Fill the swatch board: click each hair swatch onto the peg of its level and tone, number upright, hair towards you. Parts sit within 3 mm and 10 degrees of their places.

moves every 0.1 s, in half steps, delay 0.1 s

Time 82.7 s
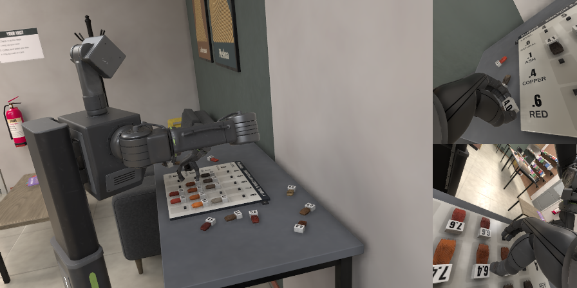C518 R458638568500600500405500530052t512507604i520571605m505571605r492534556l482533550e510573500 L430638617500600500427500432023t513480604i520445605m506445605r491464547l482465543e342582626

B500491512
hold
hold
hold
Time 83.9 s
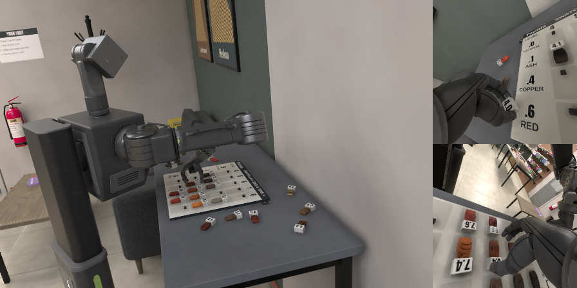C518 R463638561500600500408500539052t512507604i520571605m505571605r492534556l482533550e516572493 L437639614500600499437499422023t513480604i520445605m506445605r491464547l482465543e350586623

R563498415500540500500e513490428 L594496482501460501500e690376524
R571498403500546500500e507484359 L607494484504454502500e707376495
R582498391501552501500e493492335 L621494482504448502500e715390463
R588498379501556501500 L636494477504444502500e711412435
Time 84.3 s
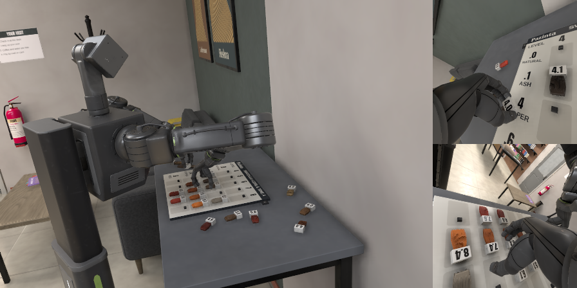C518 R474638547500600500420500559052t512507604i520571605m505571605r492534556l482533550e519568474 L454639611500600499457499410023t513480604i520445605m506446605r491464547l482465543e379570628

R592500375500556500500 L643494473503442500500e702444410
R588504379499556499500 L640500470503442500500e677468398
R583508386499554499500 L634504469501446499500e655492391
R571514400499548499500 L617510471500452497500e627510395
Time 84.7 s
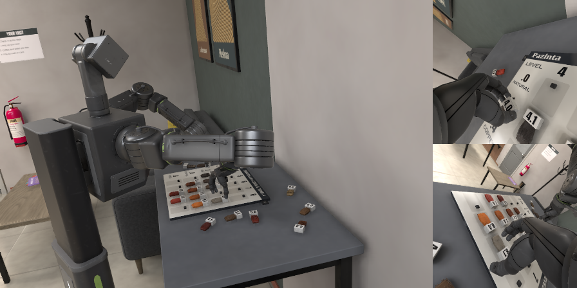C518 R489638526500600501443499582052t512507604i520571605m505571605r492534556l482533550e513569443 L478639607499600500490500401023t513480604i520445605m506446605r491464547l482465543e413558615

R562518417497540500500 L599516475500460497500e602526404
R547520436497530500500 L575518481500470497500e574530421
R532518455499520499500 L552518488499480499500e552530442
R518514473499512499500 L529514493
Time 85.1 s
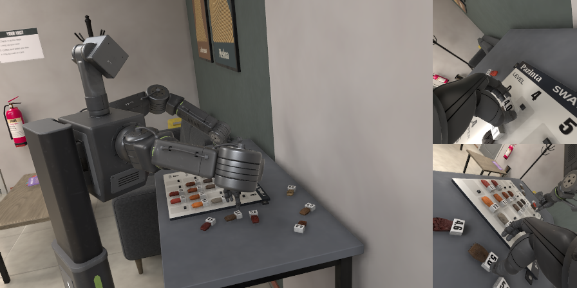C518 R499642513500600500463500593052t512507604i520571605m505571605r492534556l482533550e502573424 L494641603499600500513500401023t513480604i520445605m506446605r491464547l482465543e432560599

L513508496500496500500
L501504499
R497500500500502500500 L497502500501500499500
hold
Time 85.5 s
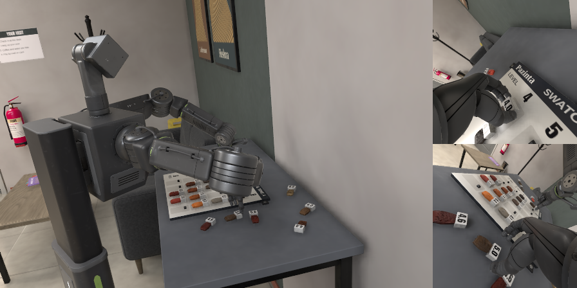C518 R501643510500600500466500594052t512507604i520571605m505571605r492534556l482533550e499573421 L497643603499600500516500401023t513480604i520445605m506446605r491464547l482465543e435563594

hold
R497508500t500503500i499496500m500497500 L494500503t503473491i498512496m499515493
R496516501t500506500i499494500m500495500 L493502504t504470489i498514495m499516492
R496524504m500495500 L491504505t504469488m498517492
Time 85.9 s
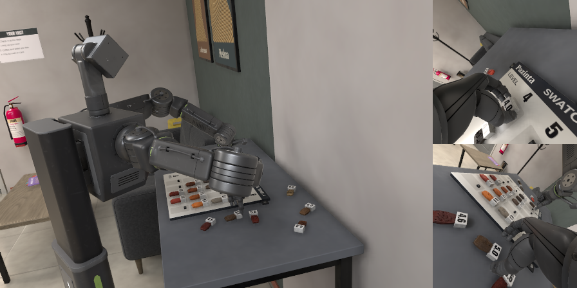C518 R501644510500600500467500594049t513508604i520570605m505570605r492534556l482533550e499573421 L497643603500600500516500401022t514480604i520445605m506446605r491464547l482465543e435563595

R496526504t500505500i500495500m500495500 L493506504
R496524504t500504500i500495500m500495500 L494508503
R496518501t500504500m500495500 L496510501500498500500m501515493
R497510500t500504500i500496500m500495500 L497514500
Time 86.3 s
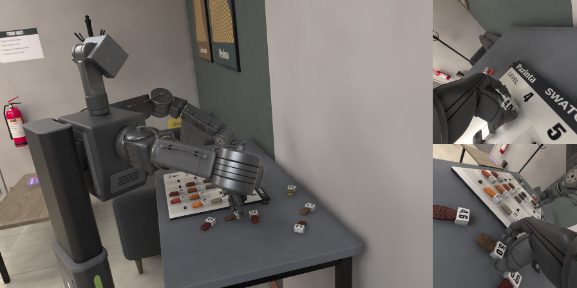C518 R501648511500600500467500594037t513514604i520563605m505564605r492534556l482533550e501573423 L496644603500600500516500401022t515481605i520445605m502447605r491464547l482465543e435564595

R497504500t500504500i500496500m500495500 L497516500t501468488m502514494
Rt500504500i500496500m500495500 L497522500e499526501
Rt500504500i500496500m500495500 L497526500e498534504
Rt500504500i500496500m500495500 L497532500e499534501
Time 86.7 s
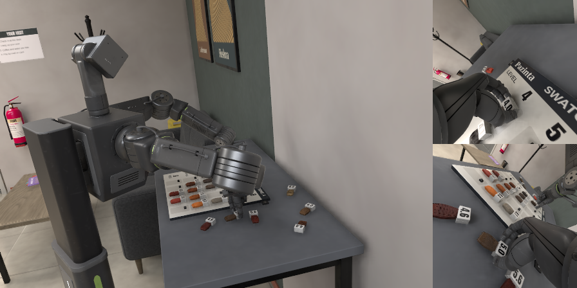C518 R501649511500600500467500594027t513518604i520558605m505558605r492534556l482533550e501574424 L496647603500600500517500401022t514481605i521446605m506446605r491464547l482465543e435566595

Rt500499500i500496500m500499500 L497536500e504530496
Rt500501500i500501500m500499499 L499534499e505526493
R501498504t501513497i500496499m500494498r500500499l500500499
R501490504t502526492i499491497m500489495r500500497l500500498 L499524499
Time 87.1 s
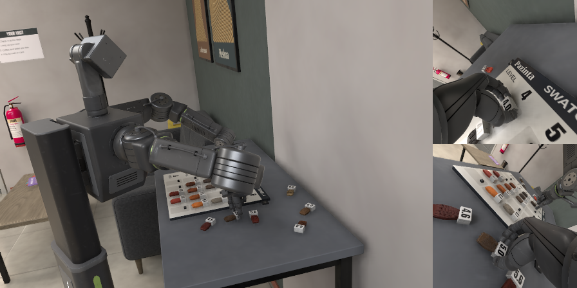C518 R500649510500600500467500594026t513518605i520557605m505556605r492534556l482533550e502574424 L496648603500600501517501401022t514480605i521446604m506447604r491464547l482465543e435569595

R501478504t503532488i498485495m499485494 L497514500
R501460501t503529488m499485493l501500498 L499506499e502496496
R500448503t503529489i498484495m499484493r500500498l501500498 L499498499e502490496
R499448501r500500498 L499496499e503490494
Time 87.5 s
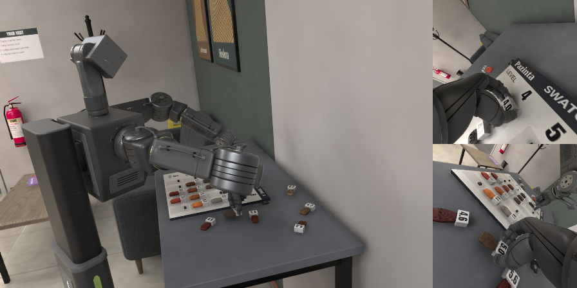C518 R501645511500600500467500594022t513522604i519556605m505556605r492534553l483533548e501573423 L496647603500600500517500401022t514480605i521446605m506446605r491464547l482465543e435568596

R499456501r500500498l500500498 L499496499e503492494
R497470500 L499496499
Rt503530488i498485495r500500498l500500498
hold
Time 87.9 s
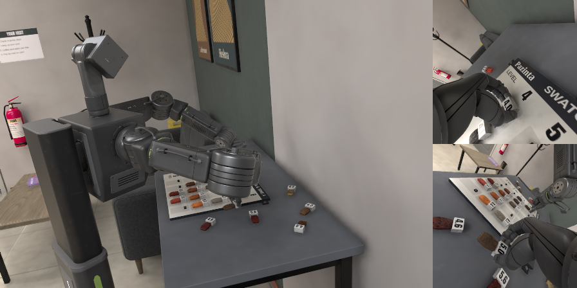C518 R501638511500600500467500594022t513521604i520556605m506556605r492534551l482533545e498573420 L496647603499600500517500401022t514480605i521445605m506446605r491464547l482465543e435566595

hold
Rr500501498l500501499
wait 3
R496498501r499501499l500501499
R494498503
Li497514495m498516492
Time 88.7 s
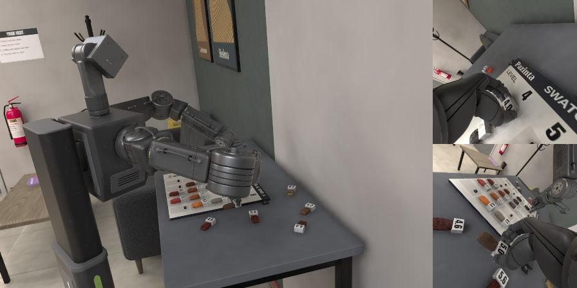C518 R501638511500600500467500594022t513521604i520556605m506556605r492535548l482534543e498573420 L496647603499600500517500401022t514480605i521445605m506446605r491464547l482465543e435566595

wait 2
R497500500
hold
R497500506t502528489i498486495m499486494r500501500 Lt501482495i499508498m501509496
R498498518t502526491i499487496m499487495 L497500500t500498500i500501500m500501500
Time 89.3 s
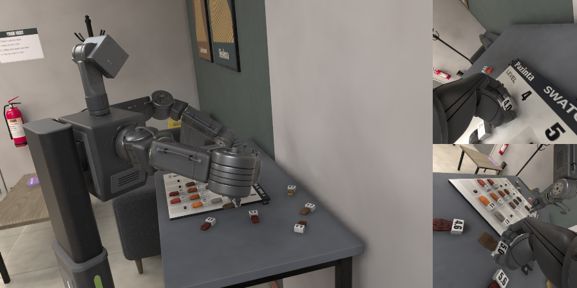C518 R501638511500600500467500594022t513521604i520556605m506556605r491535547l482535543e498573420 L496647603499600500516500401022t513480605i519445605m504446605r491464547l482465543e435566595

R495498537500502500500t502525491i499488496 Lt500501500i500499500m500499500
R497498557t502524491 Lt500501500i500499500m499499500
R496500576500504500500t502523492m499488495 L497496500t500501500i500498500m500498500
R496498596 L496484501t500502500i500498500m500498500
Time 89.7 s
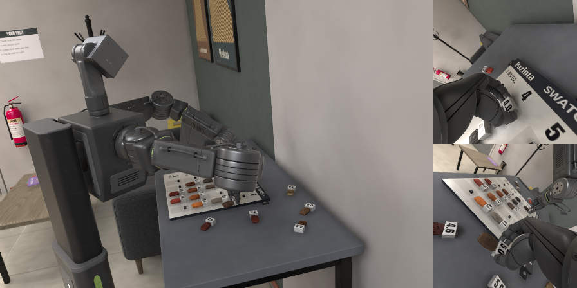C518 R500638516500600500468500595022t513521604i520556605m505556605r491536547l482535543e502572425 L496647603500600500516500401026t513482605i519443605m504444606r491464547l482465543e435566595

R495498610501504499500i498489497 L490472504500502500500t500507500i500491500m500491500r500500501l500500501
R493498617501506499500 L477464513500504500500t500511500i500487500m501487500r500502505l500502504e478462520
R492498621501506499500 L456464526500508500500m501487500r500501504l500501503e466452534
R492498621501506499500t501522493m500489496 L436468542500514500500r500501506l501501505
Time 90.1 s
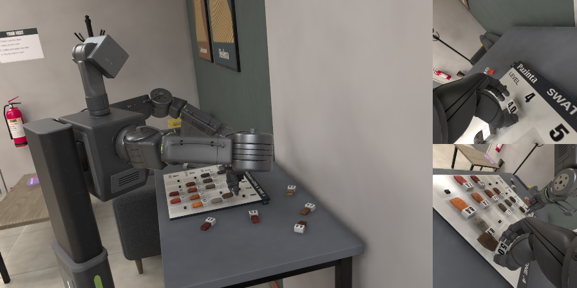C518 R501638533500600500470500595022t513521604i520556605m505556605r491536547l482535543e513569442 L495643604500600500515500401040t513488605i519435605m504436606r491465548l481466544e434563597

R493496623501506499500 L412474558500518500500
R494498621 L392482571499524501500i501499500r500501504l501501503
R494498621501506499500 L374488582499526501500t499500500r500500502l500500501e384456581
R494500621501506499500 L369494587499528501500l500500501e373460575
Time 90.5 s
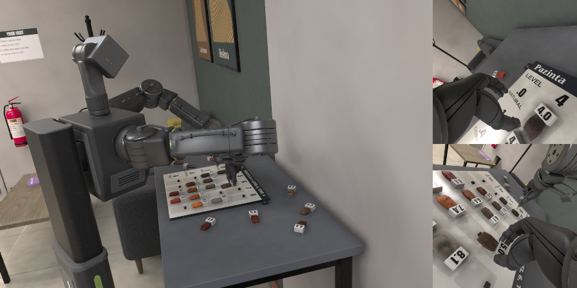C518 R500638554500600500473500596022t512521604i519556605m505556605r491536547l482535543e518568463 L483639613500600501506501400053t513494605i519429605m505428606r491466554l482467549e422554607

R494502619501506499500 L367502586499528501500l500500501e362478571
R495506613 L375508579500528500500e348512571
R497510600501504499500 L388514570500526500500e347542564
R498514583501504499500 L405518559500520500500e360556549
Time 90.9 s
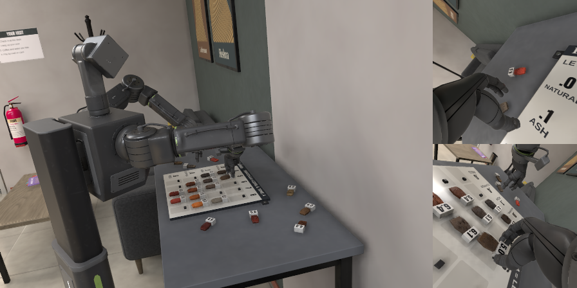C518 R499639574500600499475501597022t512521604i519556605m505556605r491536547l482535543e518569483 L461639627500600500489500401053t512493605i520429605m505428606r491466555l482467550e399550620

R498516564 L427520548500514500500e391556532
R498516542 L449518533500510500500e424546518
R500514524503502500500 L468514518e454532509
hold
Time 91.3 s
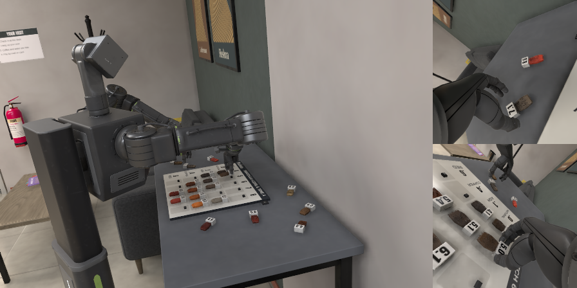C518 R499642586500600499477501597022t512521604i519556605m505556605r491536547l482535543e516572495 L448642636500600499479500402053t512493605i520429605m505428606r491466555l482467550e379558627

hold
hold
L499498499
hold
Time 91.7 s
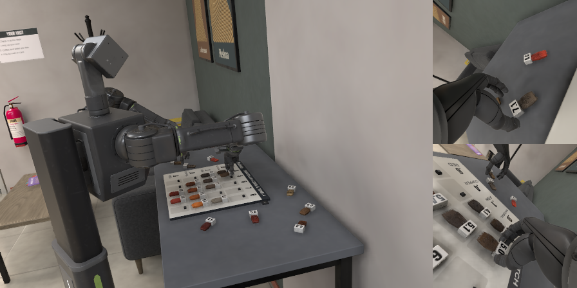C518 R499643588500600500478500597022t512521604i519556605m505556605r491536547l482535543e515573496 L446643638500600500478500403053t512493605i520429605m505428606r491466555l482467550e376561627

hold
hold
hold
R500498494 L500498500
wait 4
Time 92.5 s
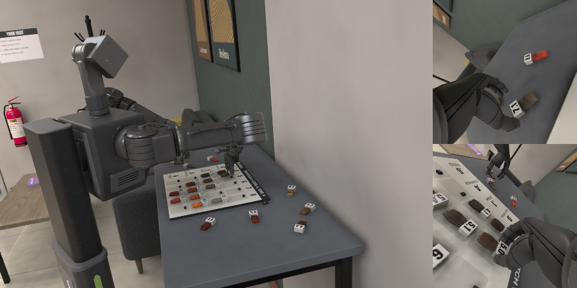C518 R499643587500600500478500597022t512521604i519556605m505556605r491536547l482535543e516573496 L446643638500600500478500402053t512493605i520429605m505428606r491466555l482467550e376561627

R499500499499502499500t503525491i499487496m500487495 L500508497t500497500i500505500m500505500
R497502500t504529489i499485495m499485494 L502516496
R497504500500502500500 L502526496t500497500i500505500m500505500
R497506500t503530488m499484493 L500528494501502501500t500497500i500505500m500506500
R499508499t503530488 L499524496t500496500i500505500m500506500
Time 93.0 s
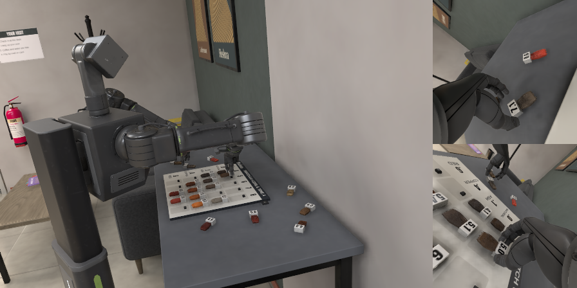C518 R499643588500600500478500598022t513521604i521556605m505555605r491536547l482535543e515573496 L446645638500600500478500402046t512491605i520433605m505433606r491466555l482467550e377562628

R497510497 L499518496i500505500m500506500
R497514497 L499510499t500496500i500505500m500506500e501516501
R497518497 L499504499t500495500i500505500m500506500e499514501
R499522499 Li500505500m500506500e496508501
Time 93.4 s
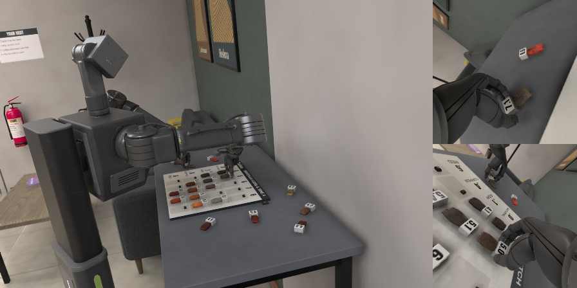C518 R499645588500600500479500598022t513521604i521556605m505555605r491536547l482535543e515574496 L446649637499600500477500403035t513487605i520439605m505440606r491466555l482467550e378564628

R499526499 Lt500495500i500505500m501506500
R500530497 Lt500494500i500505500m501506500
R499534496i497486495m499486494 Lt500498500i500506500
R500534497 Lt500493498i499503499m500504498
